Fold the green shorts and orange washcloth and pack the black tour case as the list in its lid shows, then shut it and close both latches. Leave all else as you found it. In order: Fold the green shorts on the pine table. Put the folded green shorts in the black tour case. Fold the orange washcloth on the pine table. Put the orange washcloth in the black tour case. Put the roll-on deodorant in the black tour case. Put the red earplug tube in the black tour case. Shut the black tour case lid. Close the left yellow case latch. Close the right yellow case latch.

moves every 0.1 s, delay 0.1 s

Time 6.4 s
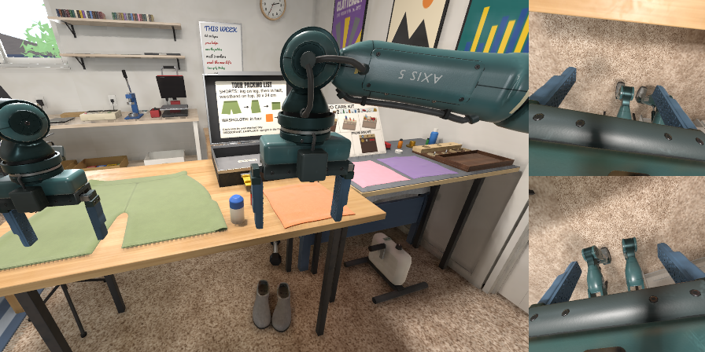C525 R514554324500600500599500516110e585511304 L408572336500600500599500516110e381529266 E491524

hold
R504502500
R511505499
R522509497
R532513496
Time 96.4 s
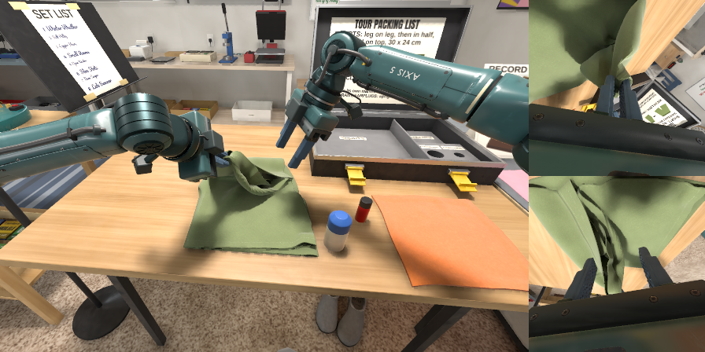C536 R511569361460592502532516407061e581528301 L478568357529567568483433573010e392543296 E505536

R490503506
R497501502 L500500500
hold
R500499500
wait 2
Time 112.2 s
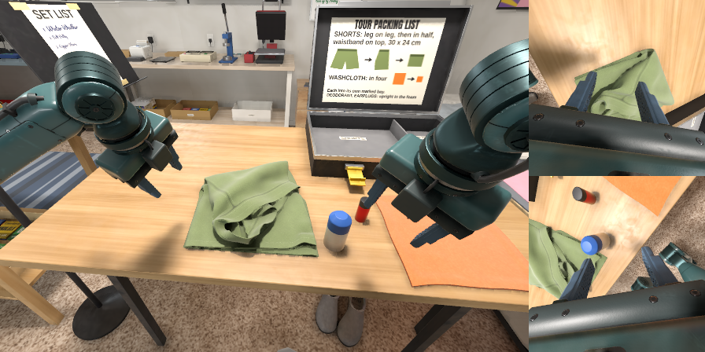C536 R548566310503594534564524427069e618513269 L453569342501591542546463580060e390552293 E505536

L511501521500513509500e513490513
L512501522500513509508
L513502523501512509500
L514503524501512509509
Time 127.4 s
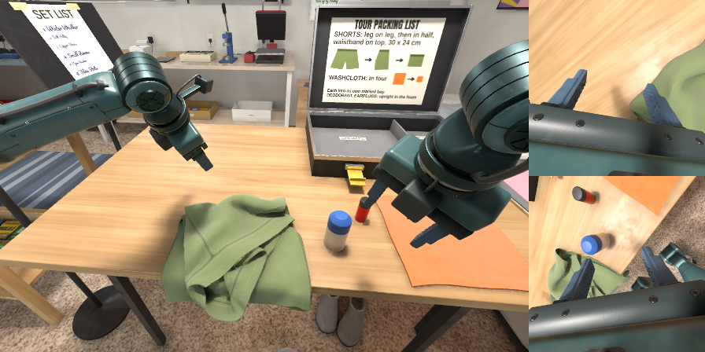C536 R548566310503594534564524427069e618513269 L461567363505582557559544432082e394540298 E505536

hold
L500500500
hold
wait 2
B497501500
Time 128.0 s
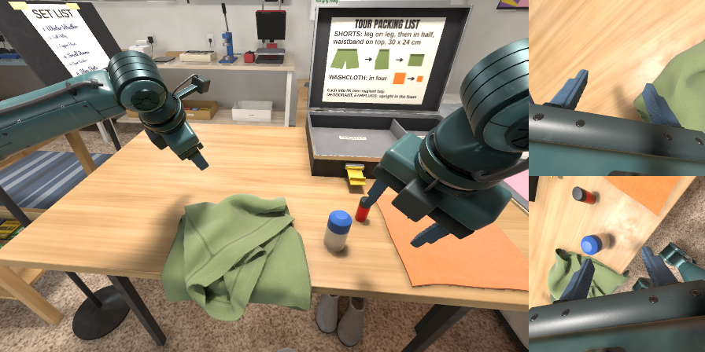C536 R548566310503594534564524427069e618513269 L460566363505582557558544432079e394539297 E505536

B488504500
B475509500
B462514499
B453518499
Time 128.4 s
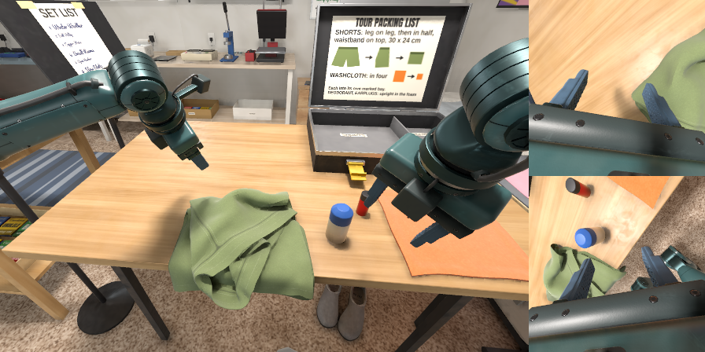C536 R548566310503594534564524427069e619513270 L460566363505582557558544432079e394539299 E505536

B446520499
B442522499
B441522499
B445520499
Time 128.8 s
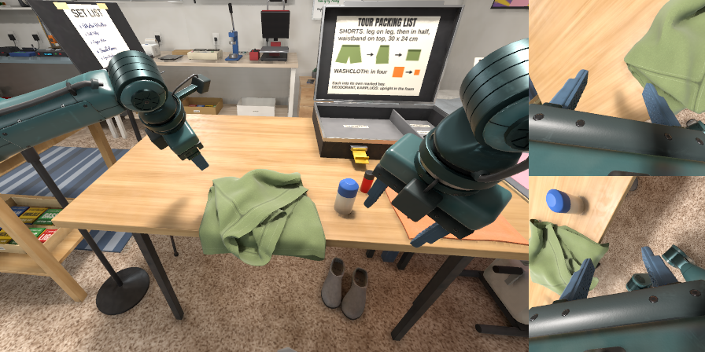C536 R548566310503594534564525427069e619513272 L460566363505582557558544432079e395539300 E505536

B450518499
B459515499
B471511499
B485506500
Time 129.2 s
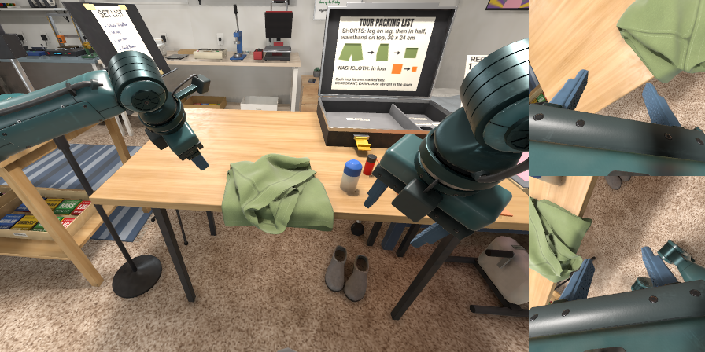C536 R548566310503594534564525427069e619513271 L460566364505582557558544432079e395539299 E505536

hold
hold
hold
hold
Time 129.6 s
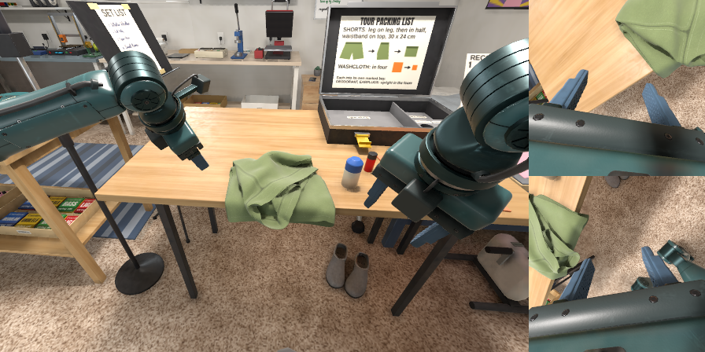C536 R548566310503594534564524427069e618513268 L460566363505582557558544432079e393539297 E505536

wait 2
E499500
E491503
E481507
E477509
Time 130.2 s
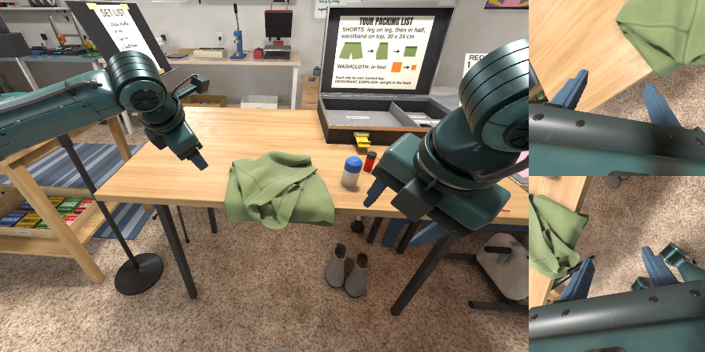C536 R548566311503594534565524428069e618513269 L459566363504582557559544432079e393539296 E505536

hold
hold
hold
hold
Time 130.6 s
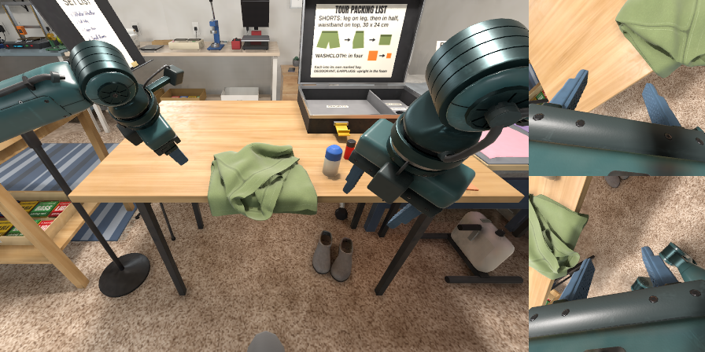C538 R541566314500594534570524433069e614512279 L449566360500582557564544437079e388538288 E500538

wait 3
R502500500501500501500 L500500498501502501500
R504500501502499503503 L500500496503505501500
R506500501502499505500 L500500494505509502500
R507501502503499506500 L500500493506512503500
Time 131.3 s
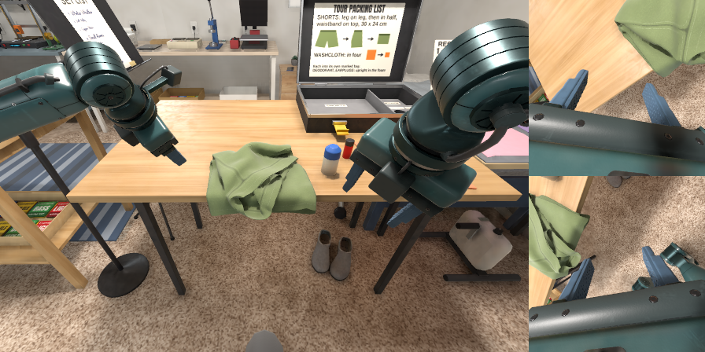C538 R542565315498593536570527434072e616513277 L448566359501581559562546436079e387539286 E500538

R507502503504499507500 L500501492506513504500
R506502503504499507500 L500502492506513504500
R506502503504498507500 L501502492507513503500
R505503504504498507503 L501502493507513503500
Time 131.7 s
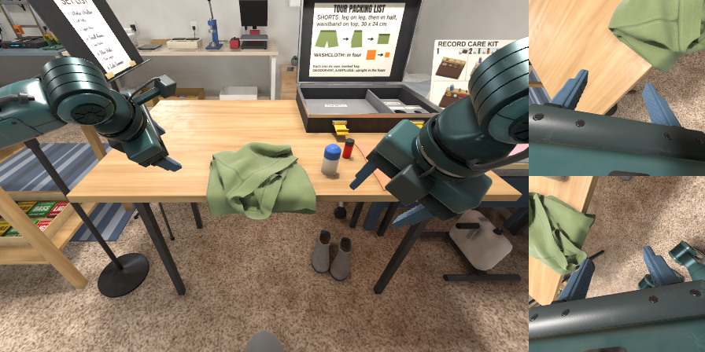C538 R545566315488591540568537437072e622519271 L448566356508576565546555430079e382540281 E500538

R505504505503499507500 L501503493506513504500
R505505505503499507500 L500504493506513504500
R504505505504499507500 L501505493507513503500
R503505506504498507500 L501505493507513503500
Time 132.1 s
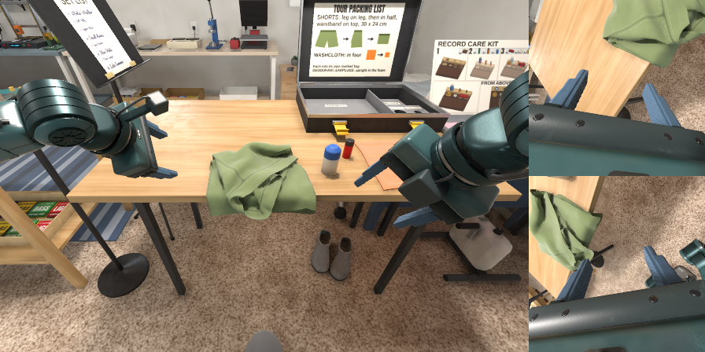C538 R547568317478587544565547440075e628526264 L449567352517570570529564429079e377542274 E500538

R502506507503498507500 L501505494507513503500
R502506506503499507500 L501506494506513503500
R502506506504499507500 L501507494506513504500
R502507507504499507503 L502507494507513504500
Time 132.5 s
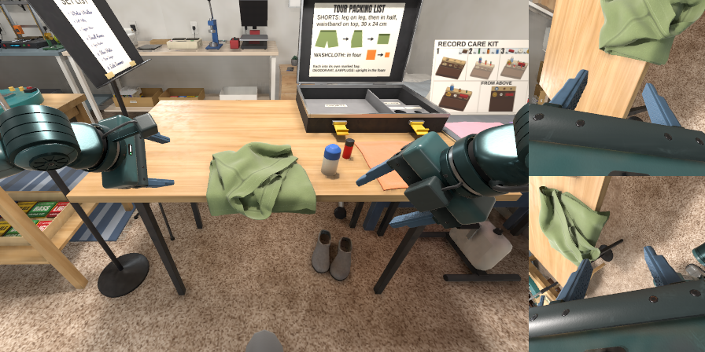C538 R548570320468582548561556444075e631531258 L449569350528564572512572432079e373544267 E500538

R501508508504499507500 L502507495507513503500
R501508508504499507500 L502508495506513503500
R501508507504498507500 L502508495506513503500
R501508507504499507500 L502508495507513503500
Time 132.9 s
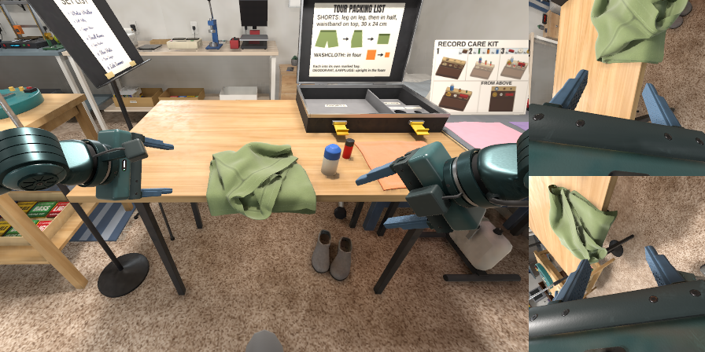C538 R548573323459575552556566449078e633536253 L450573347539558571495579438079e371545261 E500538

R500509508503499507500 L501509496507513504500
R500509508503499507500 L502510497507513504500
R501509509504499507500 L502510497506513503500
R501510508504498507503 L502510497506513503500
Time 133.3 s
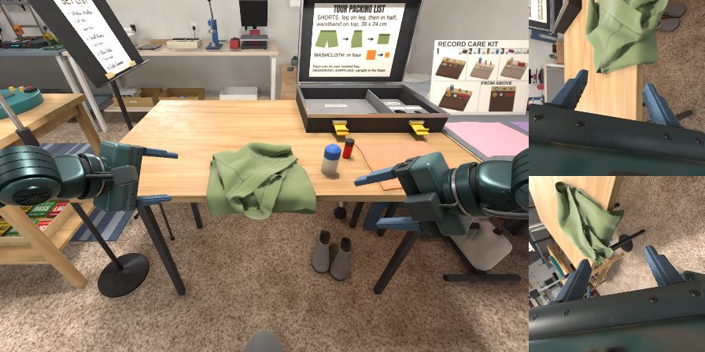C538 R548577326451568555549574454078e634539250 L451577346549554568479584449079e370546256 E500538

R500510508504498507500 L502511498506513504500
R500510509504499508500 L502512499507512503500
R499511510507500509500 L503512499508508498500
R499512511509501509500 L503512500509503494500
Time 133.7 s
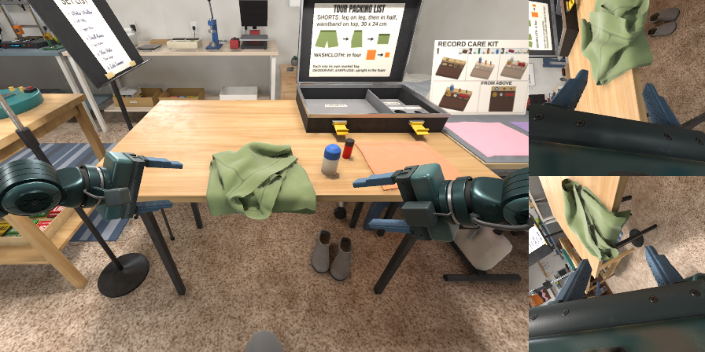C538 R548581330442558557542581459078e635541248 L452581345559550563467586462079e369547255 E500538

R498513511509500509500 L503513501508501493500
R497513511509500509500 L503515501507500493500
R496513509508500508500 L503514500506500493500
R495511506506500506500 L503511500505500495500
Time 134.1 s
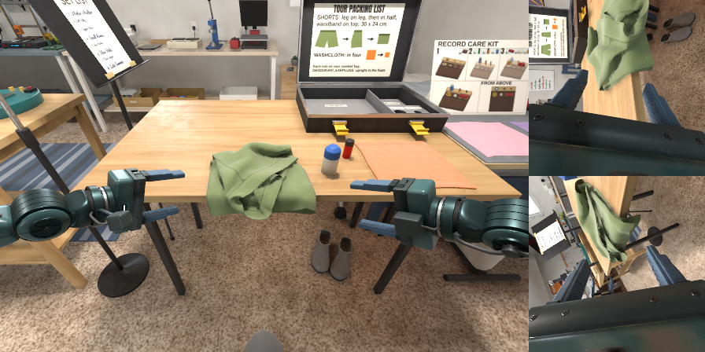C538 R547587334436542564530591471081e634544249 L453587345565537566474593474079e369550254 E500538

R496509504504500504500 L502509500504500496500
R496508504503500504500 L502508500503500497500
R496508504504500504500 L502508500503500497500
R497508504504500503500 L502508500503500497500
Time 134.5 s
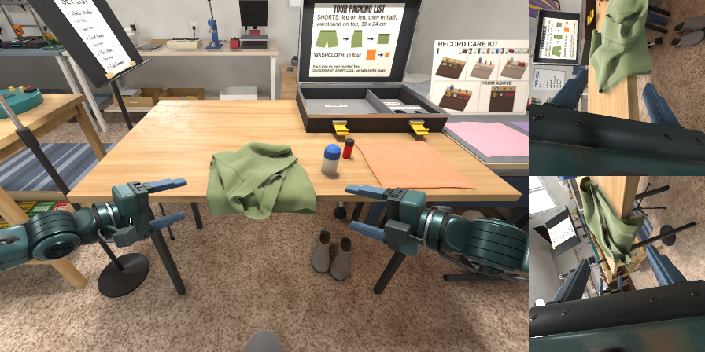C538 R545591336432533566523595477081e634551250 L454591345568528568480596480079e370555253 E500538

R498510505504500504500 L502510500503500497500e505520495
R496512508505501505500 L502513500505499496500e506528493
R495516509506501506500 L503517500505500494500e508530493
R495517510507501507500 L503518501506500494500e509527495
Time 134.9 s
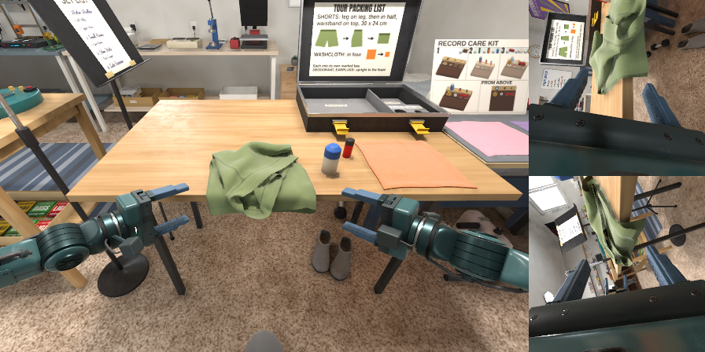C538 R543595339430524568517597483081e632563249 L456596345569521570485598485079e371564252 E500538

R492523512508500509500 L504524501507500493500e512531497
R490525513509500510500e477545500 L505527501508499492500e514531498
R492521511508500508500e480532503 L504523500507499493500e512525500
R494514507506501505500e486520504 L503515500505500495500e509517501
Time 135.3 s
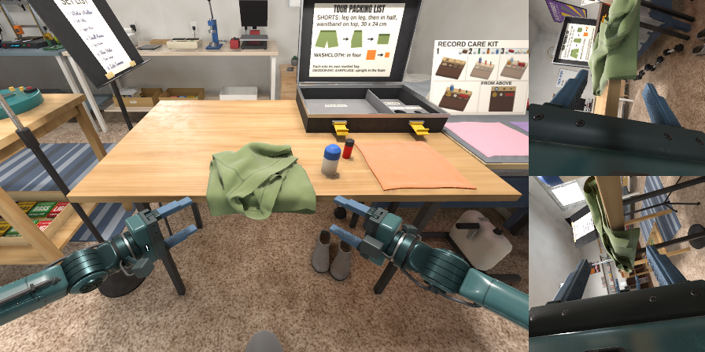C538 R540604344428507570505600495081e623582248 L457606345570507571495600495079e376576250 E500538

R497506503e494509502 L502507500e504508501
R499502501
hold
hold
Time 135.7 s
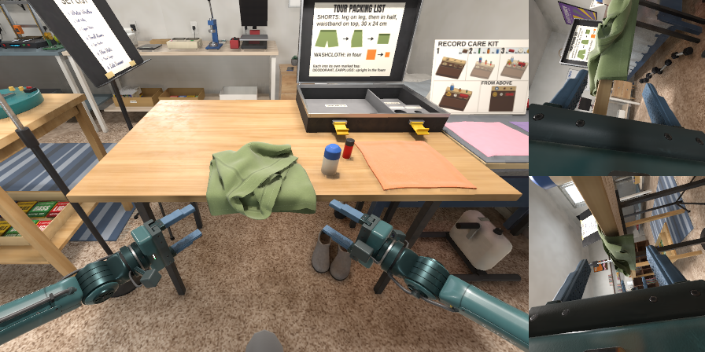C538 R539607346429500570500600500081e620587249 L458610345570500571500600500079e378581250 E500538

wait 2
R500500501
L500500501
hold
R501499500
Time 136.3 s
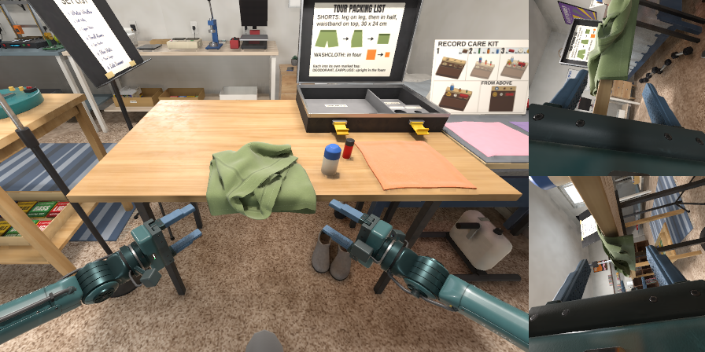C538 R539608346429500570500600500081e620587249 L458609345570500571500600500079e378581251 E500538

hold
R500500500500500501497
R500503500502500501500 L500502500502500500500
R500506501504500500500 L500505500504500500496
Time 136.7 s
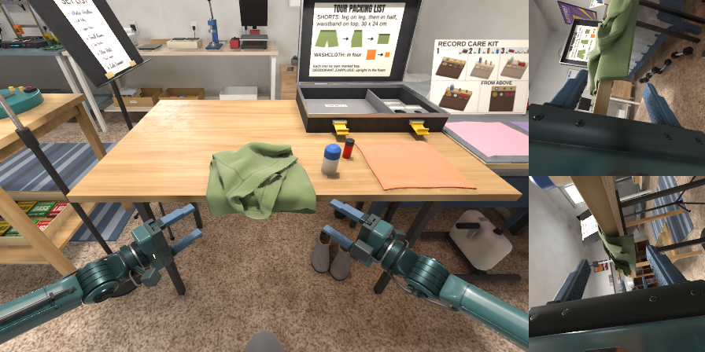C538 R539608346429500570500600500078e620587249 L458610345570500571500600500079e378581251 E500538

R500509501508500500497e493507502 L500508501508500500500
R499513501511500500493e491510504 L500511501511500500494
R499514502513500500500e489512505 L500512501513499499500
R499513502514500499497e488512507 L501511502514499499497
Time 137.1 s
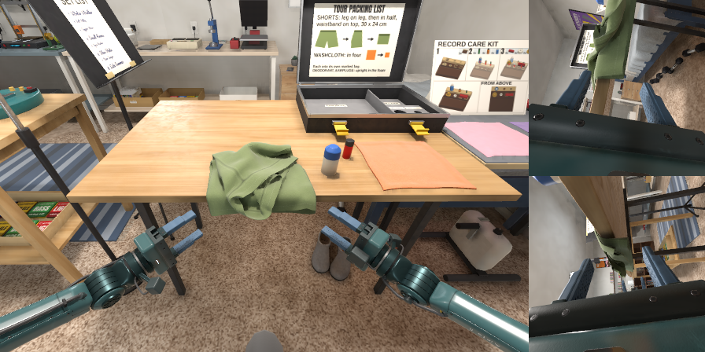C538 R539612346429490569500599513071e617590250 L458614346570491570500599513071e381585251 E500538

R499509502514500500500e488509509 L502508502514500500500
R499508503514500500496e488508511 L502506503514500500496
R498506504514500500500e488507513 L502504503514500500500
R498505504513500500497e489506514 L503503503513500500497
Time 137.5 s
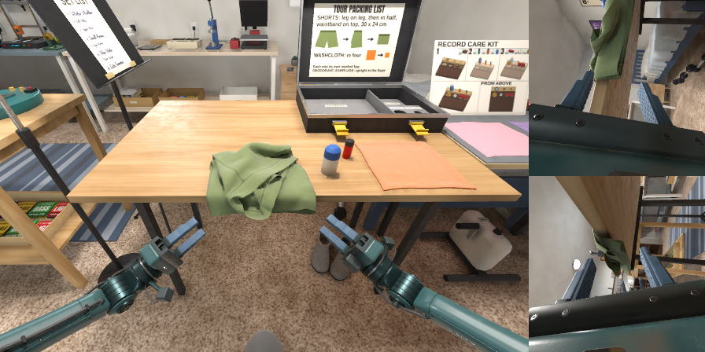C538 R539617347429476566500594534064e612595254 L459617347570476567500594534064e387592253 E500538

R498503504513500500500e489505515 L503502504513500500500
R498502504514500500496e488504516 L503501505514500500496
R497500505514501500500e487503517 L503500505514500500500
R497499505514501500500e486502518 L504499504513499500500
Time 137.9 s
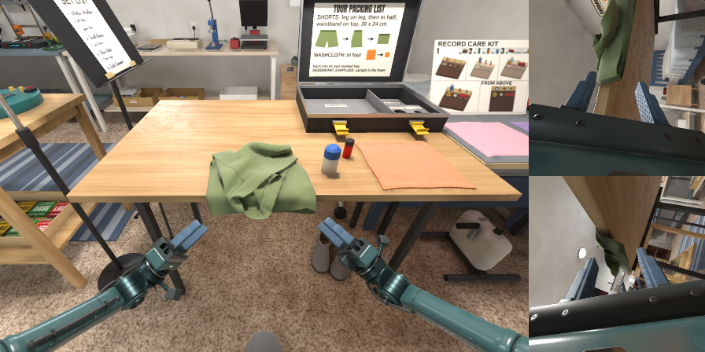C538 R538617349429461559499584554057e605597262 L460618349570461560500584554057e396598258 E500538

R496498505512500499500e487501517 L505498505512499500500
R495498505509500500500e489501514 L505497506509500500500
R492495507506500500500e490500513 L508495507507500500500
R488492509505500500500e492497514 L511492509505500500500
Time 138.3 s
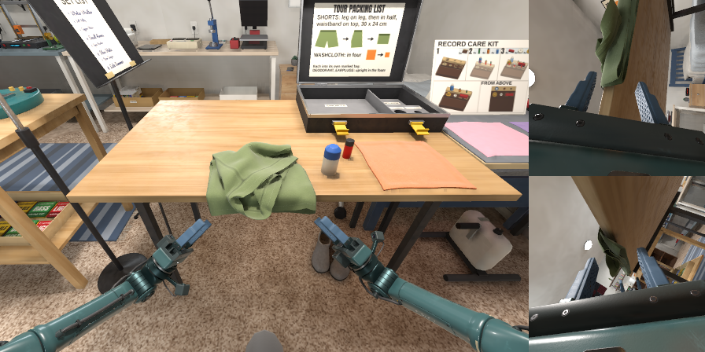C538 R536617351429454553499576565057e601598267 L462616351570454554500576565057e401600262 E500538

R485488511504500500500e493494516 L515488511504500500500
R483486512503500500500e493493517 L517486512503500500500
R485486510503500500500e494493514 L516487510503500500500
R488489507e496495511 L512490508502500500500
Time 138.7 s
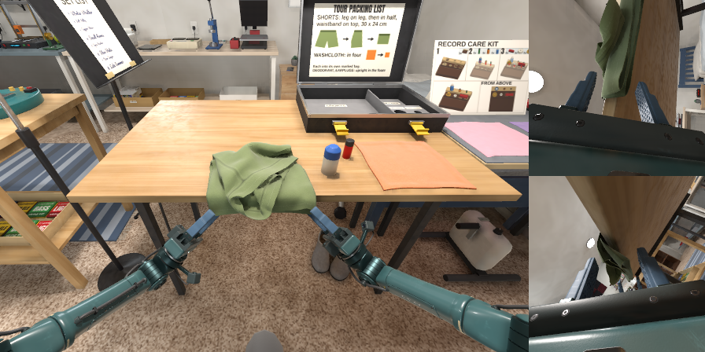C538 R529612356429451550499572570057e598596274 L469612355570451551500572570057e405601266 E500538

R492494504501500500500 L507494505501500500500
R497497502
hold
hold
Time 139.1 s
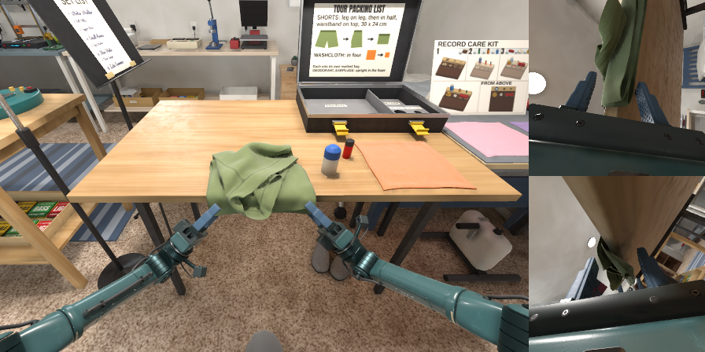C538 R527609357429450549499571571057e596595277 L471609357570450550500571571057e407601269 E500538

L500500499
R500500497498500499500 L500500497498500500500
R500499494496500499500 L500499494496500500500
R501498490493500500500 L500497490493500500500
R500497488491500500500 L500496488491500500500
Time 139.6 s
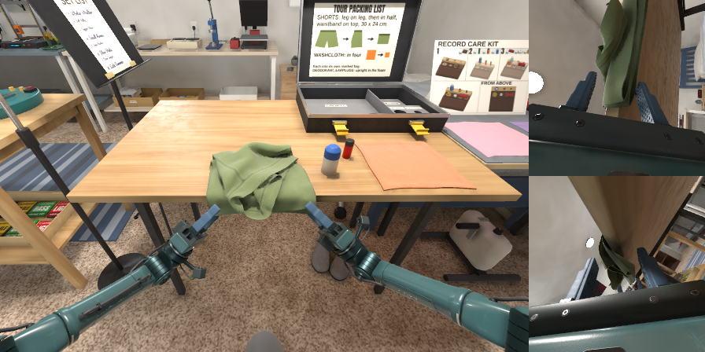C538 R527609356429452551500573569057e599594276 L471609356570451552500573569057e405601267 E500538

R500496490489500500500 L500495490490500500500
R500495494488500500500 L500494494488500500500
R500493498487500500500 L500493498487500500500
R500492499486500500500 L500492499486500500500
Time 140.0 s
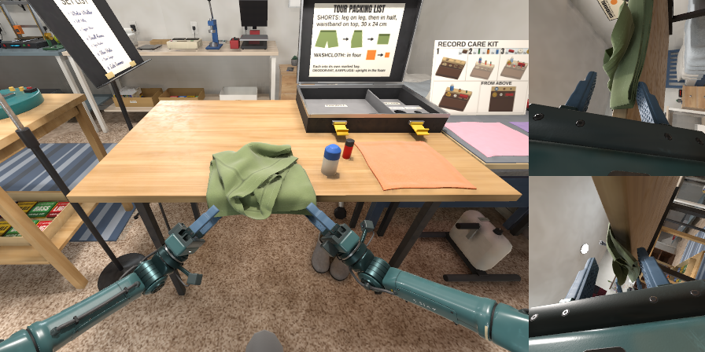C538 R527607352429460558500582557057e606592270 L472607352570460559500582557057e398599260 E500538

R500491500486499500500 L500491500486500500500
R500491500486499500500 L500490500486500500500
R500490501486500500500 L500490501486500500500
R500491501486500500500 L500492501486500500500
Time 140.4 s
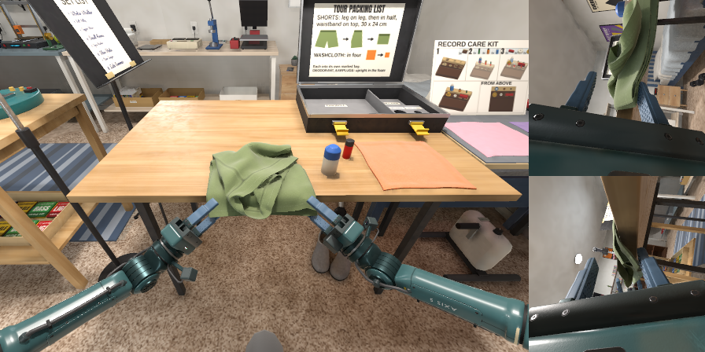C538 R527603352428473565500592538057e612587267 L472603352570473566500592538057e392595257 E500538

R500492502486500500500 L500492502486500500500
R500492504486500500500 L500492504486501500500
R500493504486500500500 L500492505486501500500
R500492506486500501500 L500492506486500500500
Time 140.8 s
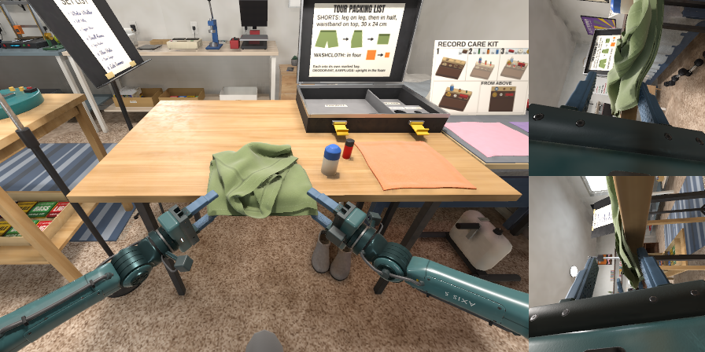C538 R527600353429488569500598518057e616583265 L472600353570487570500598518057e388591256 E500538

R500494505489499500500 L500494505489500500500
R500496504492499500500 L500496504492500500500
R500498502496500500500
hold
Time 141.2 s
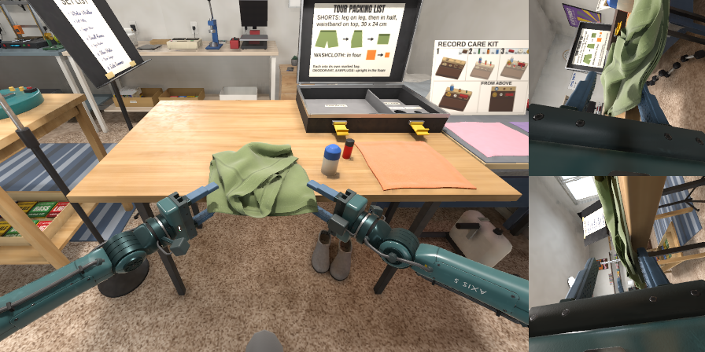C538 R527597355428499570500600501057e618581266 L472597355570499571500600501057e385587259 E500538

R500500500
hold
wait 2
R500502500500500500488 L500502500500500500488
R500504500500500500477 L500504500500500500477
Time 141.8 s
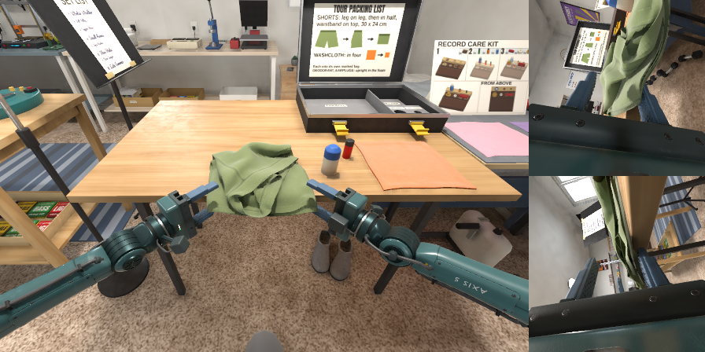C538 R527597356429500570500600500057e617582265 L471597355570500572500600500057e385587259 E500538

R500505500 L500506500
R500506500500500500476 L500506501500500500478
R500506500 L500505501
R500505500500500500483 L500504500500500500485
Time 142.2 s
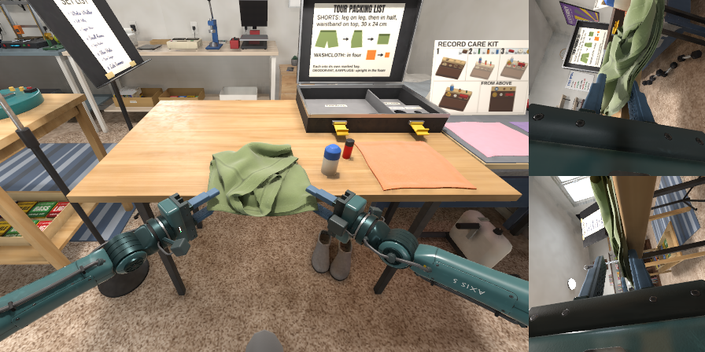C538 R527599355428500570500600500028e617582266 L471599355570500571500600500026e386587259 E500538

R500505500 L500505499
R500506500500500500486 L500506500500500500486
R500506500 L501506500
R500505500 L500505500
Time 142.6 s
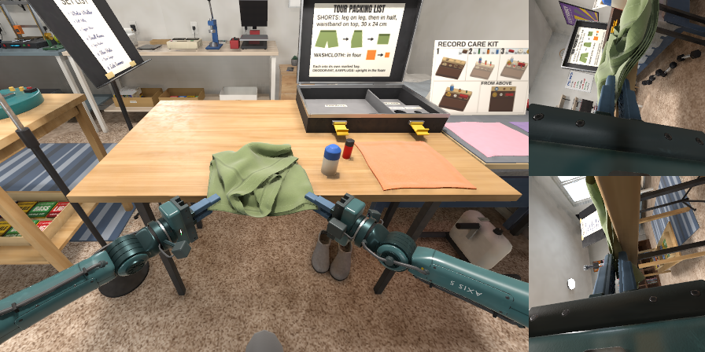C538 R527602355428500570500600500004e617582266 L471602355570500571500600500004e386588259 E500538

L500503500
hold
hold
hold
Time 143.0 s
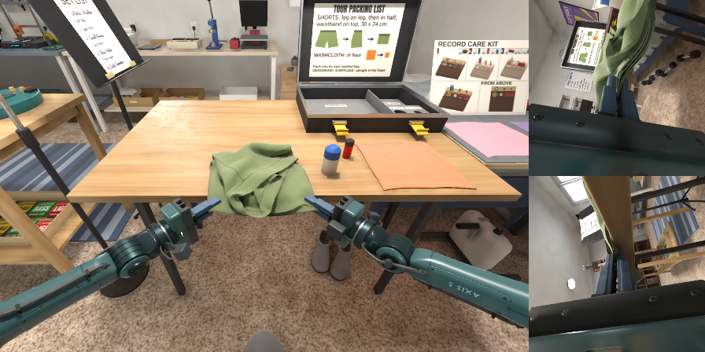C538 R527603355428500570500600500004e617582267 L472603355570500571500600500004e386588259 E500538

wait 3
R500496501497500500500 L500496501497500500500
R500491502494500500500 L500491502494500500500
R500486502491500500500 L500486502491500500500
R498483501489500500500 L500483502489501501500
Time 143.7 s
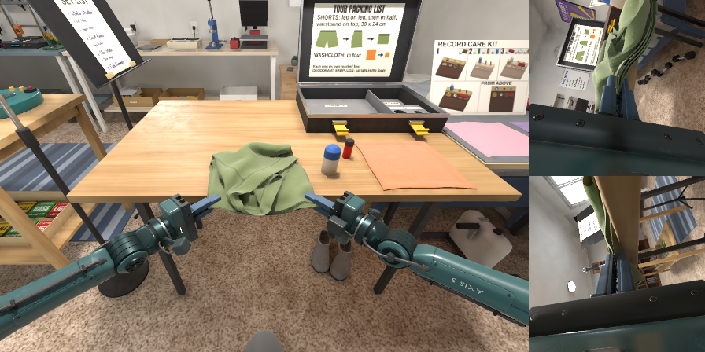C538 R527600356429504570500600494004e617582266 L472600355570504571500600494004e386587259 E500538

R498480501488499500500 L499481503487501501500
R502479502486500500500e487520494 L499478504486500500500e491476513
R502476503485500500500e492507505 L500477503485500500500e493476513
R502476504485501500500 L500477503485501500500e494474514
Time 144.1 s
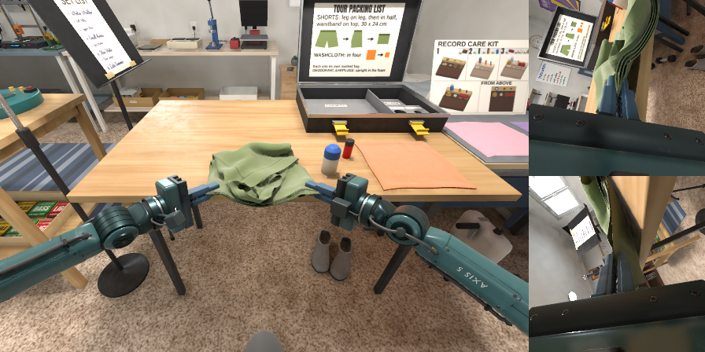C538 R527592357429518568500597475004e613590262 L471592357570518569500597475004e382578264 E500538

R501475504485500500500 L500475504485501500500e495473515
R500475504485500500500 L500475505485500500500
R500475504485500500500 L500475505485500501500
R500474506485500500500 L499475506485500501500
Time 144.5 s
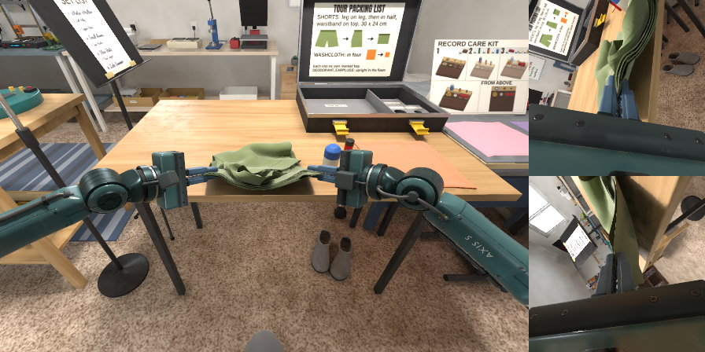C538 R527581359429532563500589454004e611588269 L471581359570532563500589454004e380568270 E500538

R500474506485499500500 L499475506485500500500
R500474506485499500500e496476526 L500475507485500500500
R500473505485500500500e496474525 L500473507485500500500
R500472505485500499500 L500472506485500500500
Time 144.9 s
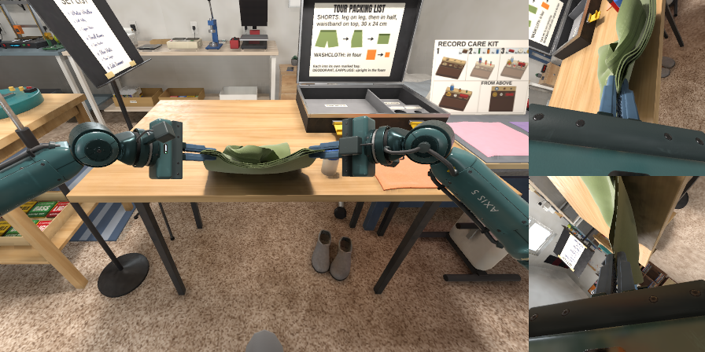C538 R527570362429545554500577436004e609579279 L471570361570546554500576436004e382561277 E500538

R500472504485499499500 L499472504485500500500
R500471503485499500500 L499471503485500500500
R500470501486500500500 L500470502485500500500
R500469499486500500500 L500470500486500500500
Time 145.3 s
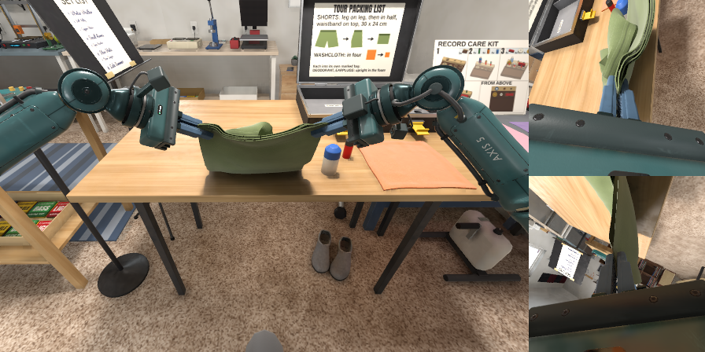C538 R527558364429556542501560420004e605569290 L471558363571556543500560420004e387555285 E500538

R500467497486500500500 L500468498486500500500
R500466496487500500500 L500467497487500501500e513477514
R500464495488500499500 L500464496487500501500e513474514
R500463494488500499500 L500463495487500500500
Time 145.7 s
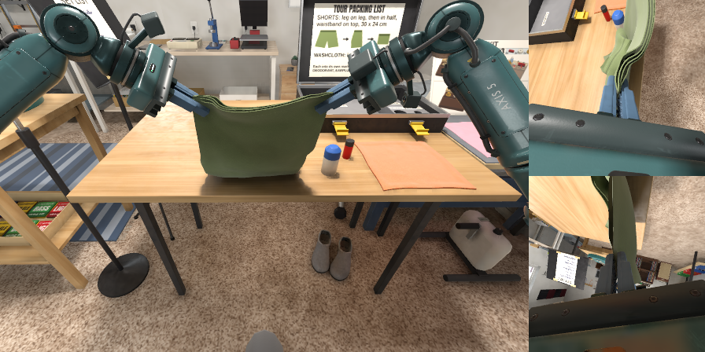C538 R527545363429564530500543410004e600558298 L471545362571564530500543410004e392547292 E500538

R500462493487500500500 L500463493487500500500
R500462492487500500500 L500462493488500500500
R500462491488499500500 L500462492488500500500
R499463490488500500500 L500463491488500500500
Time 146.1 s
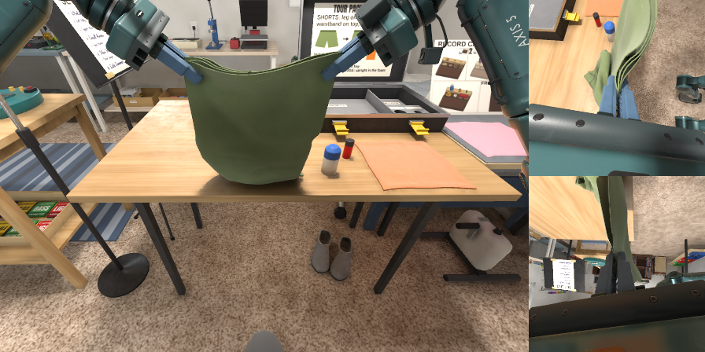C538 R527528360429569517501525403004e594544303 L471528359571568518500525403004e399535297 E500538

R500464490489500500500 L500464490489500500500e517471505
R500465489491500500500e489468500 L500465489491500500500
R500466486493500500500e494468497 L500466487493500500500
R500466483495500500500e498469494 L500467484494500500500
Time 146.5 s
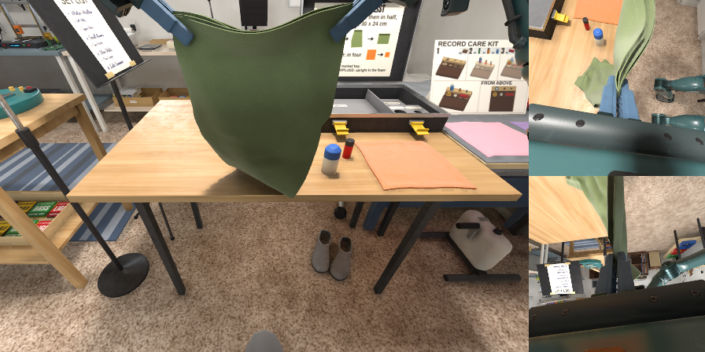C538 R527513355429570507501511401004e588530305 L471513355571570507500510401004e406524299 E500538

R500467481495500500500e500469491 L500467481494500500500
R501467478494500500500e501470489 L500467478494500501500
R501472479495500500500 L500472480495500501500
R501479484496500500500 L500479484497500500500
